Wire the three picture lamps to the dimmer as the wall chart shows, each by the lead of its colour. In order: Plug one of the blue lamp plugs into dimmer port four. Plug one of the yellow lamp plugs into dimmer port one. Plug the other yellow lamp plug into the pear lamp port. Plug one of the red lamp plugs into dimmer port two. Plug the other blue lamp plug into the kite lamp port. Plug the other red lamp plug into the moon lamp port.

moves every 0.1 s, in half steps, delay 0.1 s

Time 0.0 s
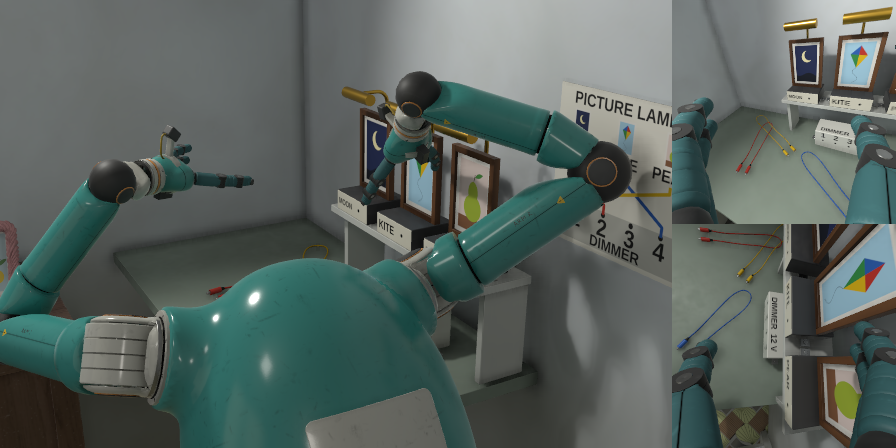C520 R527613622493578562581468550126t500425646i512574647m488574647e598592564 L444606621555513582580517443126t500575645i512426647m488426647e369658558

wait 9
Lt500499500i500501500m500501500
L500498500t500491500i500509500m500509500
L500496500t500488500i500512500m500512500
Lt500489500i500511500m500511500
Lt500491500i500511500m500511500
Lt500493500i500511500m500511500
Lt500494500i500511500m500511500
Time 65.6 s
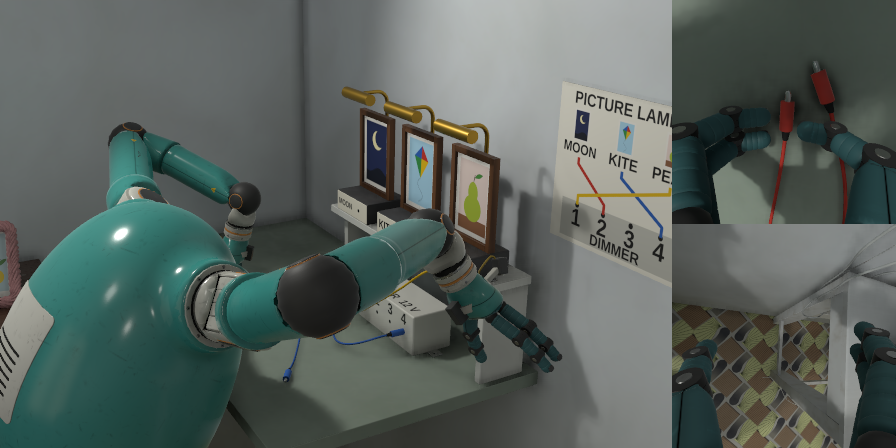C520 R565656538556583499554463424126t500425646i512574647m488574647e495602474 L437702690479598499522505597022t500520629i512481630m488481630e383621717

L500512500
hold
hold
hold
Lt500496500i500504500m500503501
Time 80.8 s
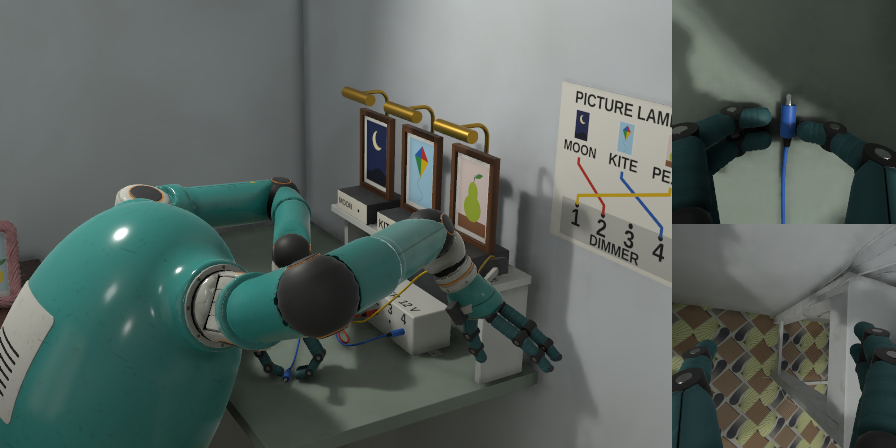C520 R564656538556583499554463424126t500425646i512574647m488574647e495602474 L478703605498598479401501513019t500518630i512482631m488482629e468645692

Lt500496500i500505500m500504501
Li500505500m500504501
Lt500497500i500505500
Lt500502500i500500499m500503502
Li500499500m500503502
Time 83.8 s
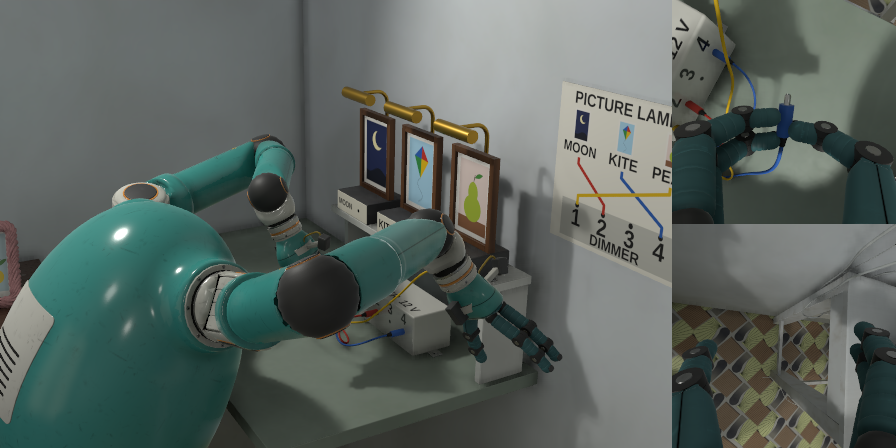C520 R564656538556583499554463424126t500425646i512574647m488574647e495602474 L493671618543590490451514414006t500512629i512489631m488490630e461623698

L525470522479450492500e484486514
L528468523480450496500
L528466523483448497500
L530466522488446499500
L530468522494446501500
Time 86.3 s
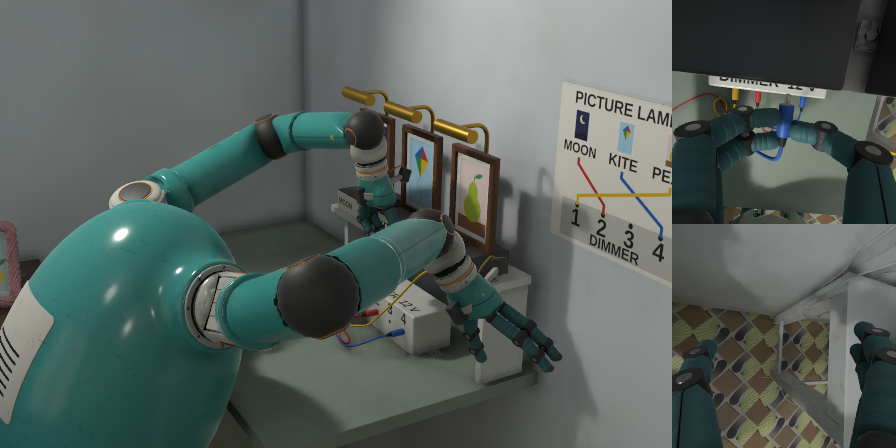C520 R564656538556583499554463424126t500425646i512574647m488574647e495602474 L523649640519598511553500415006t500512629i512489631m488490630e465610689

L511500506
L511500506
L514500507i500511494
L514500507t500489494i500512493m500510494
L511500506t500488493i500513492m500511493
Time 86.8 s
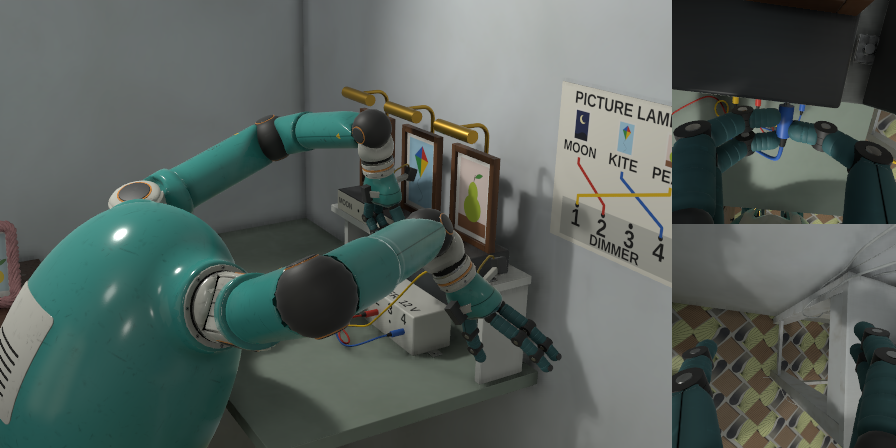C520 R564656538556583499554463424126t500425646i512574647m488574647e495602474 L526649641517598511553500415006t500512629i512489630m488490630e466610688

L511500506
L514500507
L514500507
L514500507
L511500506
L511500506
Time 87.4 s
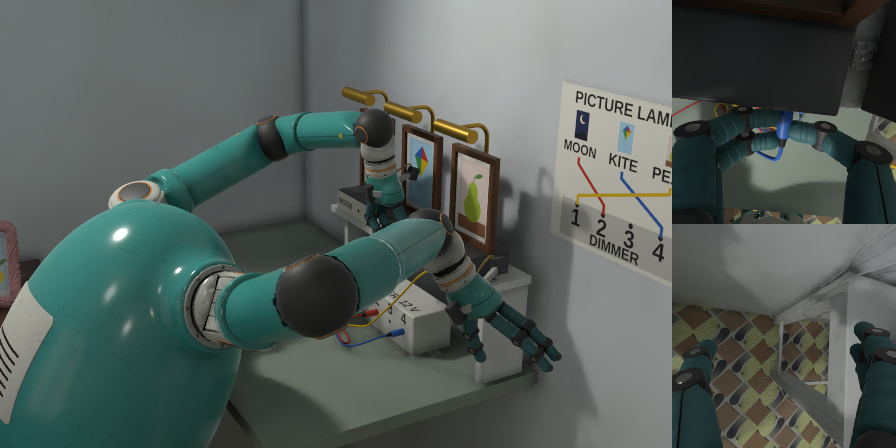C520 R564656538556583499554463424126t500425646i512574647m488574647e495602474 L527649642518598511553500415005t500512629i512489630m488490630e466611688

L514502507
L515502509
L517502508t500486490i500513493m500510494
hold
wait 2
L509502505
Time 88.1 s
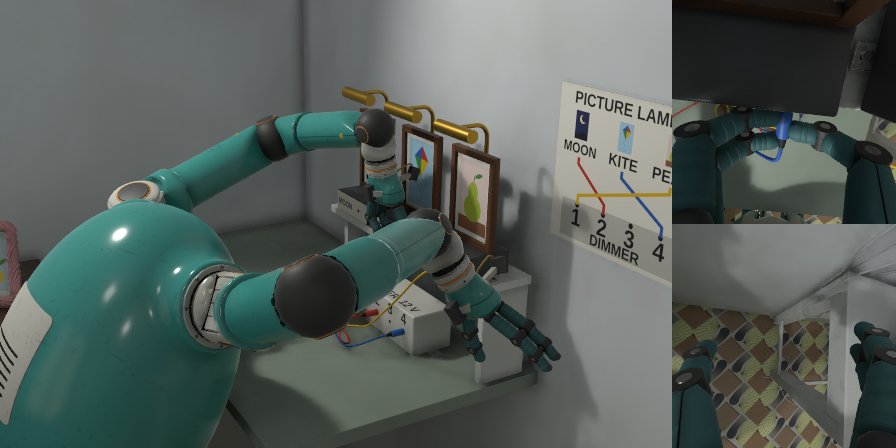C520 R564656538556583499554463424126t500425646i512574647m488574647e495602474 L527649642517598511553500415005t500512629i512489630m488489630e466611688

L503502503
L502502499
L499502498
hold
hold
Lt500493496i500507497m500505497
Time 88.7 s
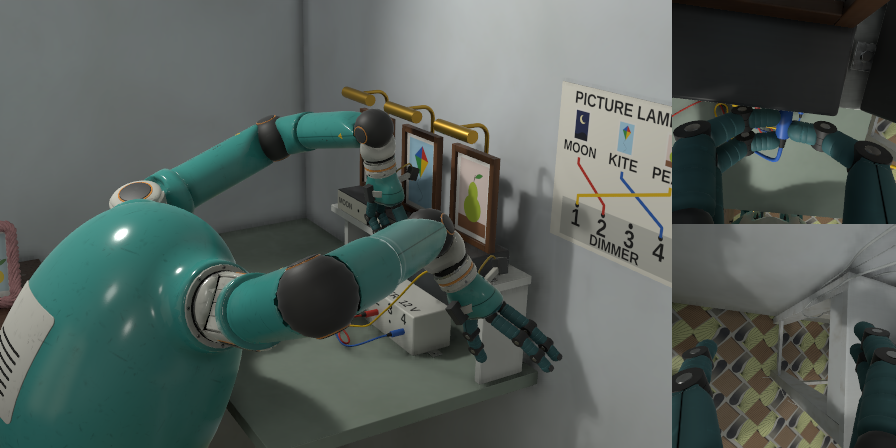C520 R565656538556583499554463424126t500425646i512574647m488574647e495602474 L527649642518598511554500416005t500512629i512489630m488490630e466610688

Lt500500501i500501500m500501500
Lt500502500i500499500m500499500
Lt500503500i500497500m500497500
Lt500504500i500496500m500496500
Lt500507500i500493500m500493500
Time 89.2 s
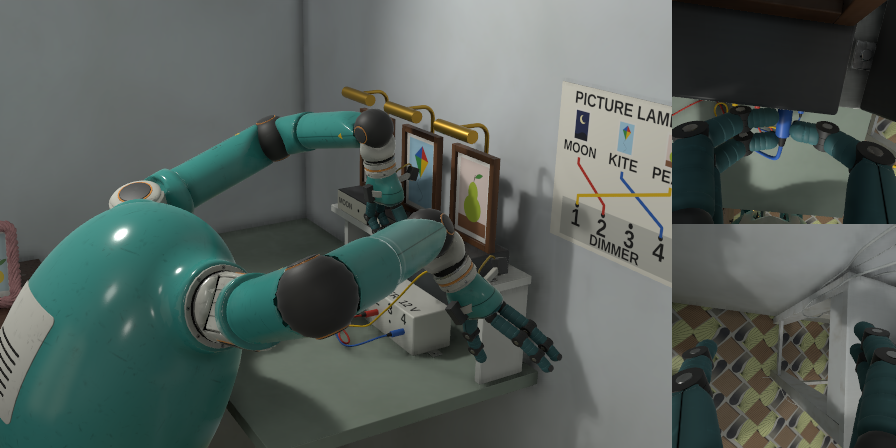C520 R564656538556583499554463424126t500425646i512574647m488574647e495602474 L527649641518598511553500416010t500514629i512487631m488487630e466611688

Li500494500m500493500
Lm500496500
hold
hold
L497498499
L495494498
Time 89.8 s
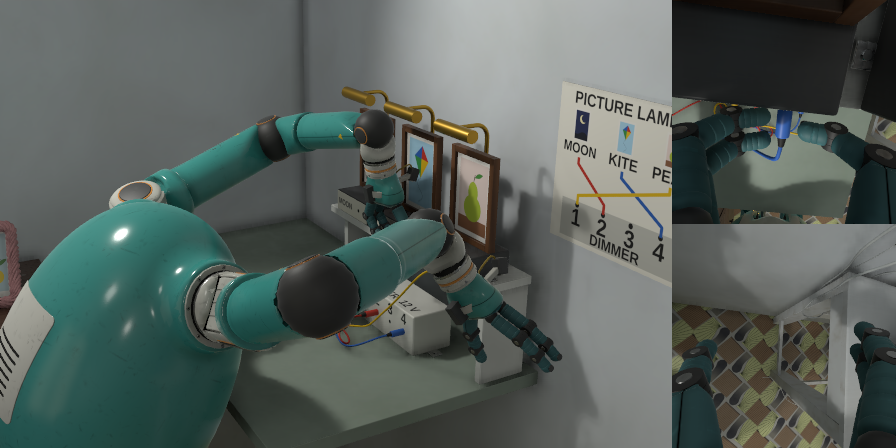C520 R564656538556583499554463424126t500425646i512574647m488574647e495602474 L527649641518598511553500416022t500520629i512481631m488481630e466611688

L486488493e494486501
L476482487e487468499
L463474482500498500500e481464502
L450468477e480468505
L434474486495486494500
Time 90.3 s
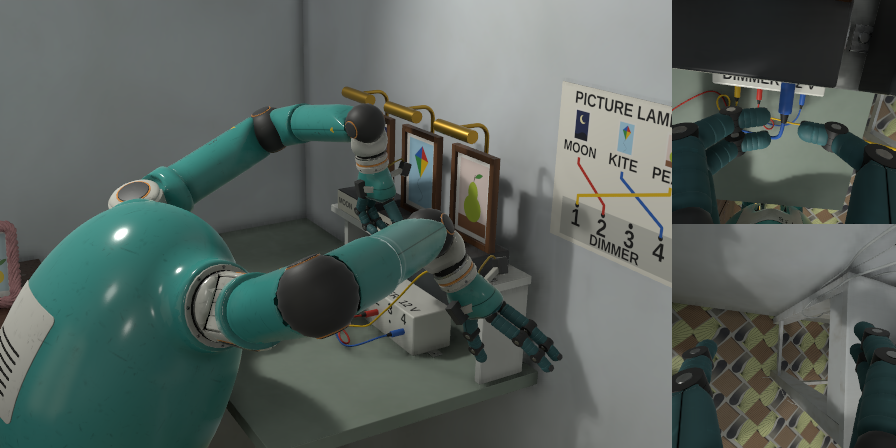C520 R565656538556583499554463424126t500425646i512574647m488574647e495602474 L521645639518598511554500416023t500521629i512481631m488481630e464605688

L420492503489468485500
L415510521484456479500
L421520529481452478500
L428528535480452480500
L433530537479452483500
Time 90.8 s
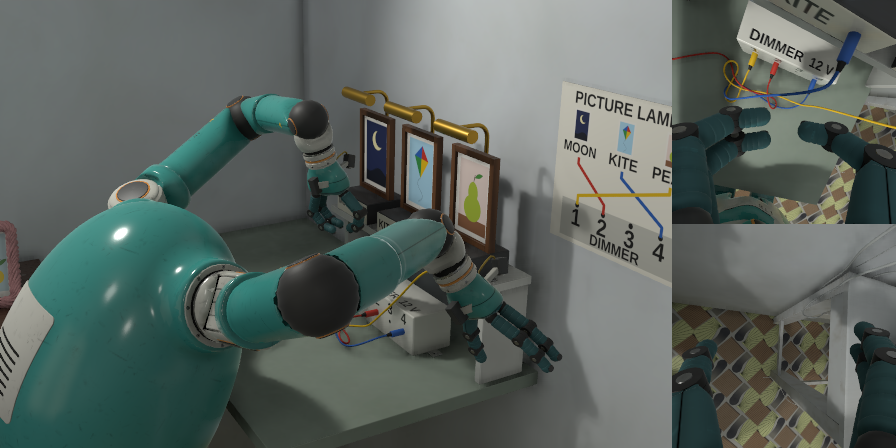C520 R564656538556583499554463424126t500425646i512574647m488574647e495602474 L501644640530595508575482436023t500521629i512481631m488481630e449603701

L437530540478450486500
L438530543476448491500
L445530547477448497500
L450530549479448503500
L452530550481448506500
